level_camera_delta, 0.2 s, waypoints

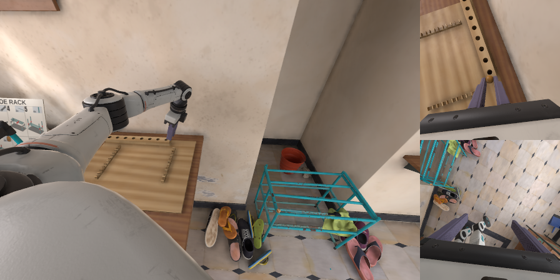R 469 308 -179, 0 100 0, 26 0 -97, 128. L -195 505 639, -33 94 10, 26 -1 97, 22. Base. Head 40 40. Camera 574, 0 64 77, 100 0 0

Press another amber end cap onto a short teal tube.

R500500500 L471465487499515500478 E499500
